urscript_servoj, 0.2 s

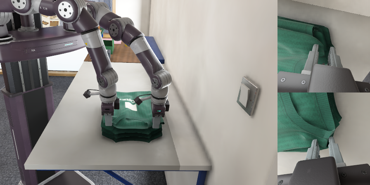R joints -30 73 12 75 30 26 -40, 413 67 90, -15 17 -97, 64 -73 -23, 25. L joints -2 93 1 39 -9 54 50, 571 198 86, -12 13 -98, 65 -74 -18, 25. Torso joints 899. Base. Camera 1054 -552 632, -56 72 -41, 77 63 5
servoj([-0.5159, 1.2700, 0.2028, 1.3111, 0.5289, 0.4538, -0.6936]) # right
rq_move(188) # right
servoj([-0.0404, 1.6290, 0.0106, 0.6836, -0.1594, 0.9481, 0.8643]) # left
rq_move(187) # left
set_torso([0.899])
set_base([0.000, 0.000, 0.0000])

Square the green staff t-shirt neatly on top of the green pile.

servoj([-0.5038, 1.2742, 0.1989, 1.3046, 0.5179, 0.4608, -0.6937]) # right
servoj([-0.0443, 1.6455, -0.0004, 0.6617, -0.1526, 0.9591, 0.8623]) # left
